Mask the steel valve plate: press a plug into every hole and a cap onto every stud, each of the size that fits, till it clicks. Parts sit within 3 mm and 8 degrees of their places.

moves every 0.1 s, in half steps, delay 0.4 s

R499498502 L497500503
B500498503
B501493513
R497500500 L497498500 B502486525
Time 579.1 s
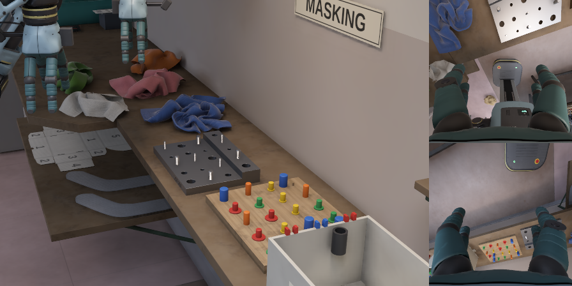C523 R422591525500600500496500600112t519434631i519566631m481566631r481434631e367573488 L451597621500600500504500400112t519566631i519434631m481434631r481566631e387569652

B503478538
B503471549
B504466558
B506462566
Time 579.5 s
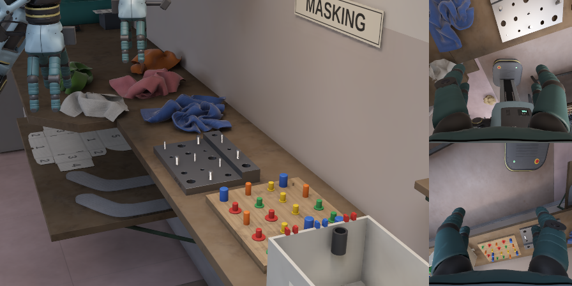C523 R425591526500600500492500600112t519434631i519566631m481566631r481434631e371573487 L450597623500600500508500400112t519566631i519434631m481434631r481566631e385569651

B507459572
B507457576
B507456577
B507457577
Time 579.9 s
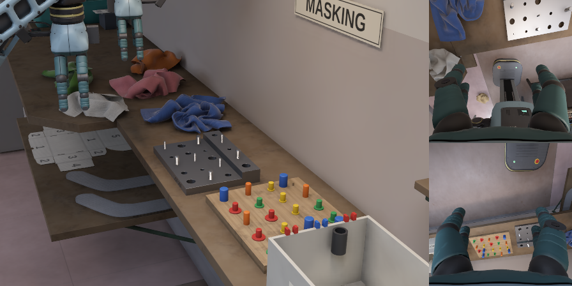C523 R437591528500600500476500597112t519434631i519566631m481566631r481434631e391573481 L446596628500600500525500403112t519566631i519434631m481434631r481566631e377569645

B507458574
B506461569
B505465561
B504470553
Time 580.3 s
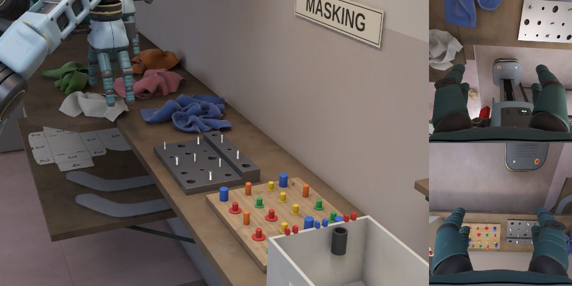C523 R453591536500600500454500589112t519434631i519566631m481566631r481434631e419573479 L439597635500600500546500411112t519566631i519434631m481434631r481566631e367569636

B503476543
B502482531
B501490518
hold
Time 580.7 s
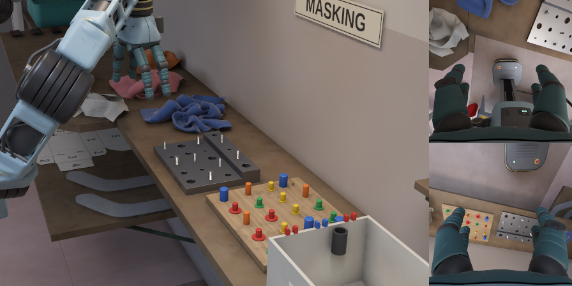C523 R465591545500600500438500579112t519434631i519566631m481566631r481434631e441573482 L432597639500600500562500421112t519566631i519434631m481434631r481566631e361569627

hold
hold
L498500499
hold
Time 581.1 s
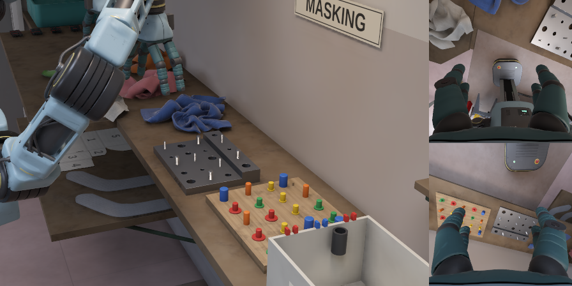C523 R468591548500600500433500575112t519434631i519566631m481566631r481434631e448573485 L430597640500600500567500426112t519566631i519434631m481434631r481566631e359569624

hold
hold
R507516501503500497500t500502500i500498500m500498500r500502500e514514493
R523534501507500492500t500512500i500488500m500488500r500512500e529532485
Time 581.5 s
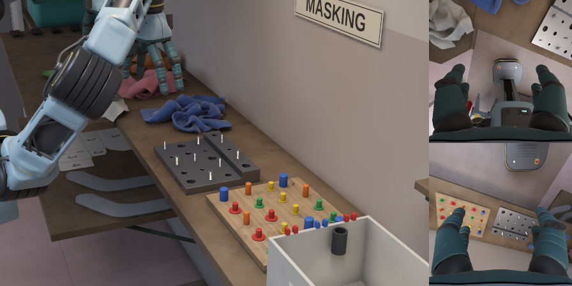C523 R468591548500600500433500575112t519434631i519566631m481566631r481434631e448573484 L430597640500600500567500425112t519566631i519434631m481434631r481566631e360569624

R544562501510500488500e548560475
R561582500514500483500t500511500i500489500m500489500r500511500e560582467
R572600499517500480500t500511499i500490499m500490499r500510499e560598462
R579608500518500479500t500511500i500489500m500489500r500511500e550600458
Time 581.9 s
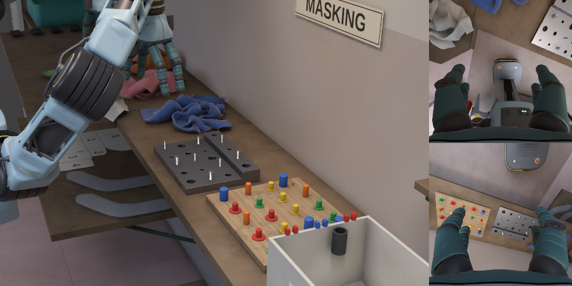C523 R469593548501600501434500575112t519435631i519565631m481565631r481435631e449574484 L429597640500600500567500425112t519566631i519434631m481434631r481566631e360569624

R579612500520500477500t500511500i500489500m500489500r500511500e538602456
R581612501521500476500t500512500i500488500m500488500r500512500
R579614500521500476500t500512500i500489500m500489500r500511500
R579614500520500477500t500512500i500489500m500489500r500511500
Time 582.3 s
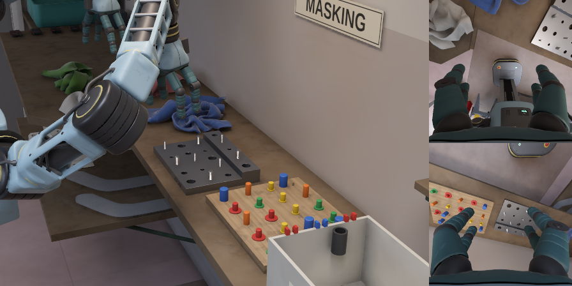C523 R479607549509599509433500575083t519451631i519550631m481550631r481450631e457585479 L430597640500600500567500425112t519566631i519434631m481434631r481566631e360569624

R574608500518500479500t500512500i500488500m500488500r500512500
R568596501517500480500t500511500i500488500m500488500r500512500
R550576501512500484500t500505500i500489500m500489500r500511500
R533554499508500488500t500504500i500494500m500494500r500506500
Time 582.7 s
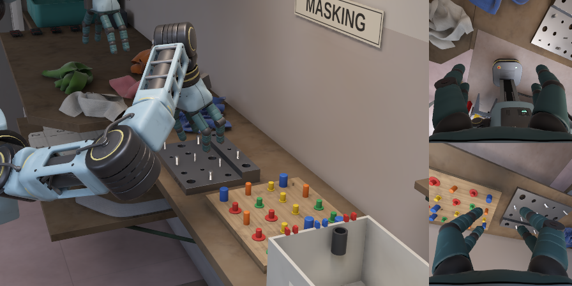C523 R495628549523595521433500575053t519467631i519536631m481536631r481464631e463605470 L430597640500600500567500425112t519566631i519434631m481434631r481566631e360569624

R516530500t500504499i500496499m500496499r500505499
Rt500509497i500488496m500488496r500512496
R500504500t500500499i500499500m500499500r500501500
Rt500497501
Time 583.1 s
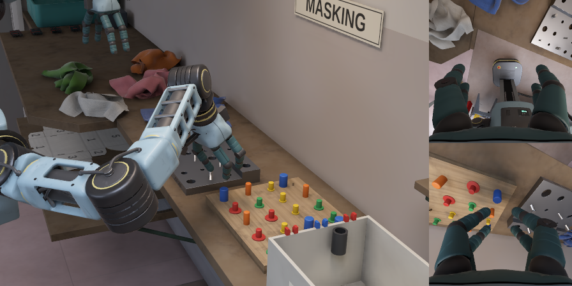C523 R505641550531591528433500575032t519477631i519525632m481525632r481475632e462613466 L430597640500600500567500425112t519566631i519434631m481434631r481566631e360569624

hold
Rt500498501
Ri500501500m500501500r500499500
hold
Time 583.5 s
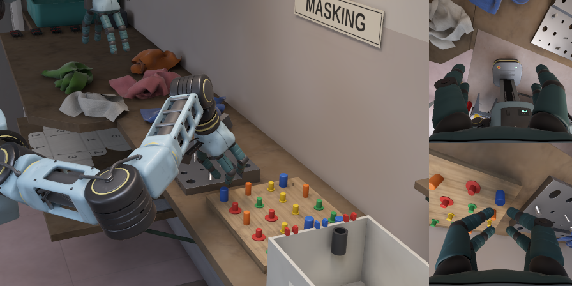C523 R506644550533590529433500575024t519480630i519520631m481520631r481480631e462615465 L430597640500600500567500425112t519566631i519434631m481434631r481566631e360569624

R496496502
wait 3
R497520500t500505500i500495500m500495500r500505500
R500542500
R500548500t500505500i500495500m500495500r500505500
R500536500t500505500i500495500m500495500r500505500
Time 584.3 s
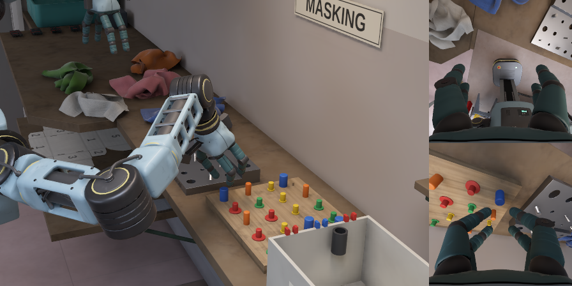C523 R506644550533590529434500575028t519478631i519522631m481522631r481478631e462615465 L430597640500600500567500425112t519566631i519434631m481434631r481566631e360569624

R499520502501500498500t500503499i500495499m500495499r500505499
R497508500t500514494i500479491m500479491r500521491
Rt500524487i500465478m500466479r500534479
Rt500525486i500462475m500467477r500533477
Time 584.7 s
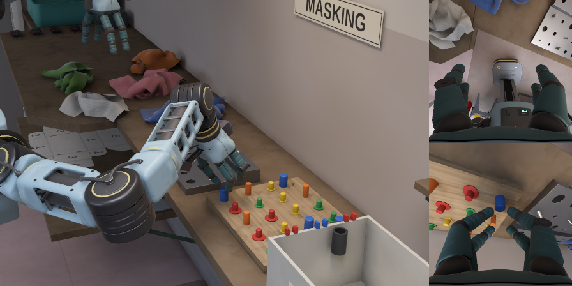C523 R506650550532590529434500575018t519483631i519517631m481517631r481483631e461618465 L430597640500600500567500425112t519566631i519434631m481434631r481566631e360569624

Rt500522489i500466479m500476484r500524484
Rt500515494i500474487m500484492r500516492
R497488503t500509497i500483493m500493497r500507497
R498470506t500508498i500485494m500494498r500506498
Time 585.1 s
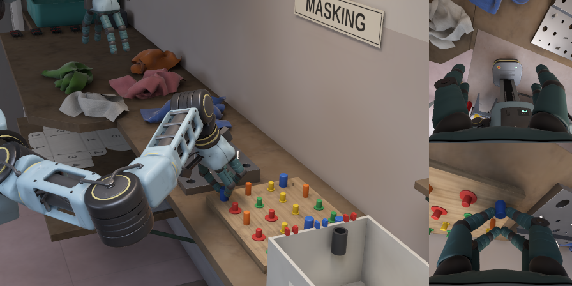C523 R506651550533590529434500575011t519487629i519514630m481505627r481495627e461618464 L430597640500600500567500425112t519566631i519434631m481434631r481566631e360569624

R493456526500498500500m500495497r500505497
R487450558500496500500i500486495m500495498r500505498
R478458592500494500500t500508497i500487495m500496498r500504498
R474472615500494500500t500507498i500488496m500497499r500503499
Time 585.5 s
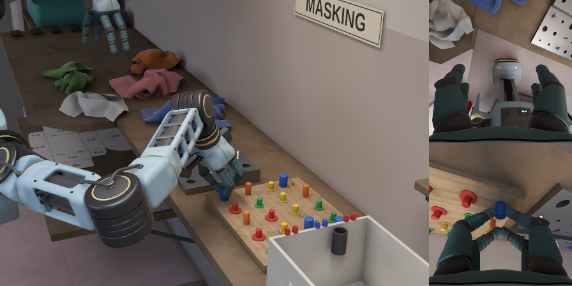C523 R506651550533590529434500575012t519486630i519514630m481506628r481494628e461618465 L430597640500600500567500425112t519566631i519434631m481434631r481566631e360569624

R471486628500492500500
R470494633500490500500t500508497i500486494m500495498r500505498
R468498634501490498500i500485494m500494497r500506497e521444613
R467500636503490500500t500509497e515452617
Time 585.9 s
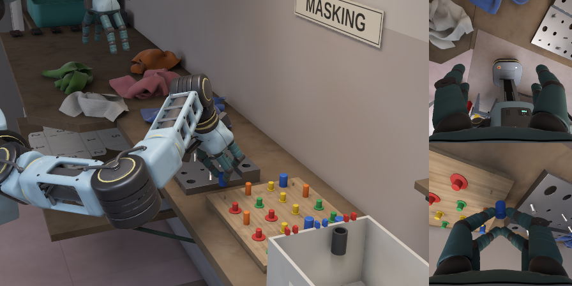C523 R505644560532590530432500573012t519486630i519515631m481506628r481494628e466608474 L430597640500600500567500425112t519566631i519434631m481434631r481566631e360569624

R467500636503490500500m500493497r500507497e509460621
R469498637503490500500t500510496i500483493m500493496r500507496
R470500635503490500500t500509496i500484493m500493497r500507497
R470500635503492500500i500485493m500494497r500506497
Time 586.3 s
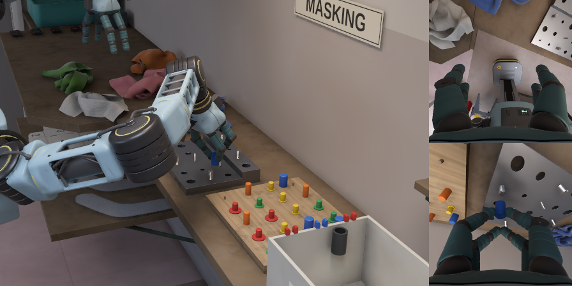C523 R500643581531590530429501570012t519486631i519514631m481506628r481494628e470598492 L430597640500600500567500425112t519566631i519434631m481434631r481566631e360569624

R469500630501492498500t500508497i500486494m500495498r500505498
R472500621501492498500t500509497i500484493m500493497r500507497
R476502601t500511496i500482492m500491496r500509496
R482504572504494498500
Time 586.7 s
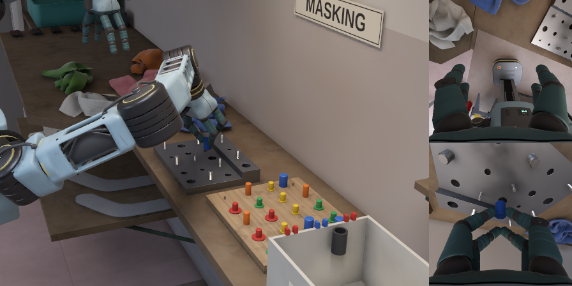C523 R495643604529590532425500566012t519486630i519514631m481506628r481494628e470594513 L430597640500600500567500425112t519566631i519434631m481434631r481566631e360569624

R489506543m500492496r500508496
Rt500510496i500483492m500493496r500507496
Rt500506498i500489496m500498499r500502499
Rt500503499i500493498m500502501r500498501
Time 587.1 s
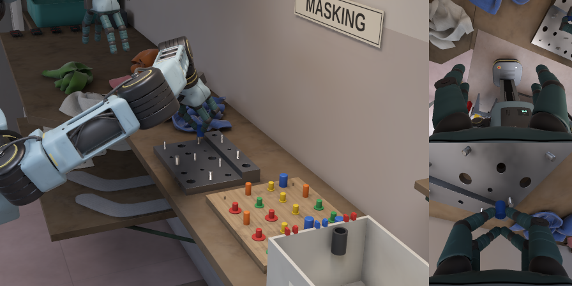C523 R491643623527590533423500563012t519486630i519514631m481506628r481494628e466595530 L429597641500600500567500425112t519566631i519434631m481434631r481566631e360569624

hold
Rt500504499r500499500
Ri500492497
hold
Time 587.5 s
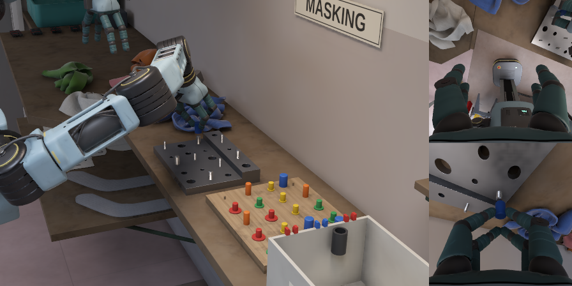C523 R490644627527590535422500562013t519486631i519515631m481507628r481493628e466595532 L429597641500600500567500425112t519566631i519434631m481434631r481566631e360569624

hold
R500498497
hold
hold
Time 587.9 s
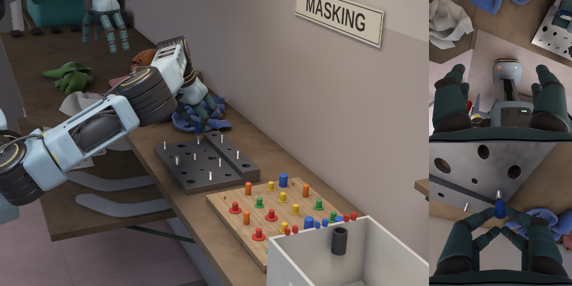C523 R490644627527590535422500562013t519485631i519515631m481508629r481492628e466595532 L429597641500600500567500425112t519566631i519434631m481434631r481566631e360569624

hold
R498502496
R497506495
R497508495
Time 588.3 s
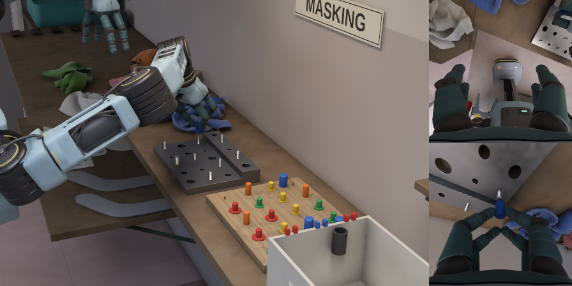C523 R491644627527590535422500562013t519485631i519515631m481508629r481492628e466595531 L429597641500600500567500425112t519566631i519434631m481434631r481566631e360569624

R495508496
R497510497
R498514499
R498518499
R498520499
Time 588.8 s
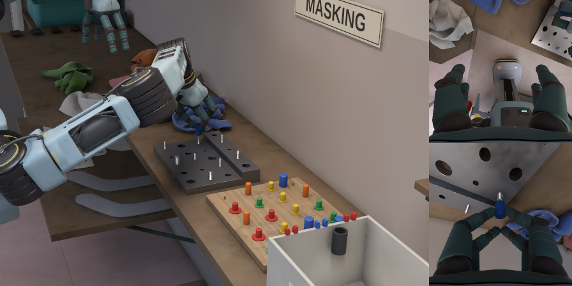C523 R490645626527590535422500562013t519485631i519515631m481508629r481492628e466595531 L429597641500600500567500425112t519566631i519434631m481434631r481566631e360569624

R498522499
R498522499
R498516499
hold
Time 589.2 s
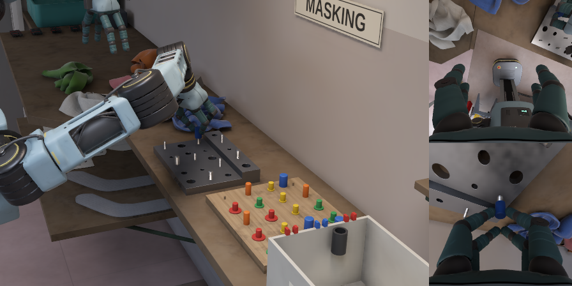C523 R490648626527590535422500562013t519485631i519515631m481508629r481492628e467596531 L429597641500600500567500425112t519566631i519434631m481434631r481566631e360569624

hold
hold
R498500499t500503499i500495498
R498502499t500501500i500498500
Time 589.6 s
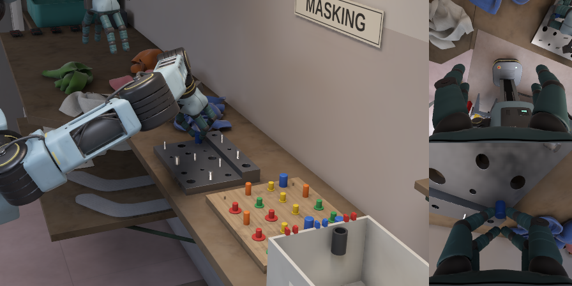C523 R490651626527590535422500562013t519485631i519515631m481508629r481492628e467597531 L429597641500600500567500425112t519566631i519434631m481434631r481566631e360569624

R498500499t500499500i500501500m500501500r500499500
R498496499t500497500i500503500m500504500r500496500
R500482497t500495500i500505500m500506501r500494501
R504468495t500493500i500507500m500510502r500490502
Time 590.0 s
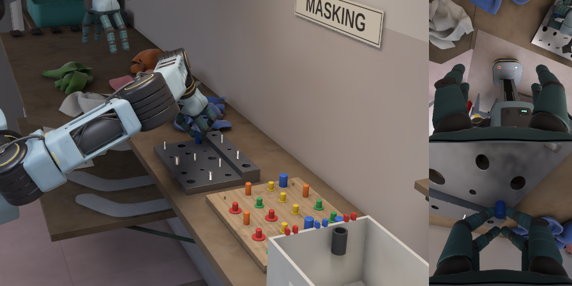C523 R490651626527590535422500562014t519485631i519515631m481508629r481492628e467598531 L429597641500600500567500425112t519566631i519434631m481434631r481566631e360569624

R519466487t500495500i500505500m500510502r500490502
R530478481t500498500m500508501
R529498482r500495501
R516514490m500503500r500497501
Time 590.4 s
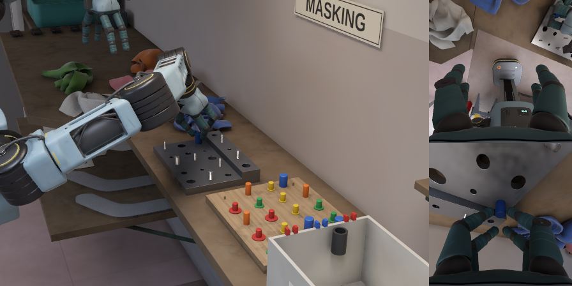C523 R491650626527590535422500562021t519481631i519518631m481512629r481488629e467597531 L429597641500600500567500425112t519566631i519434631m481434631r481566631e360569624

R507524498
R502530501i500499500e499506510
R503532503r500499500
Ri500498501
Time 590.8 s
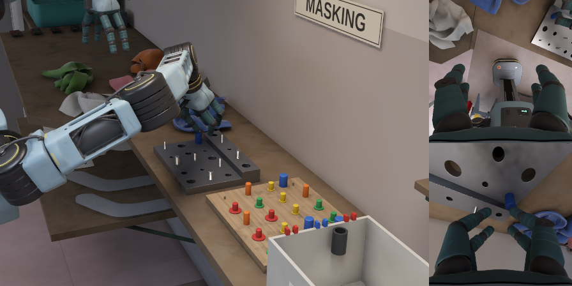C523 R495647624527590535422499562029t519478631i519523631m481521631r481479631e468597529 L429597640500600500567500425112t519566631i519434631m481434631r481566631e360569624

hold
Ri500500503
R507526498495500496500
Ri500501504
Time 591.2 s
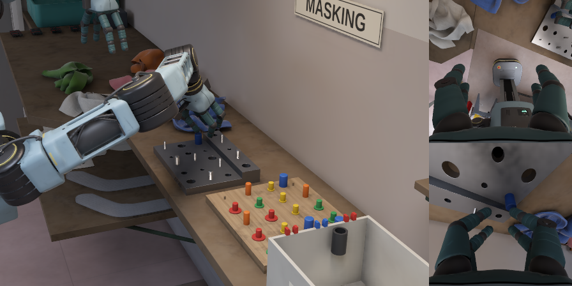C523 R494647624526589536422498562027t519478631i519522629m481522631r481478631e468597529 L429596640500600500567500425112t519566631i519434631m481434631r481566631e360569624

hold
R504516498t500503500i500499502m500497500r500503500
R506496500i500498501
R510484479497502495500t500504499i500497500m500495499r500506499
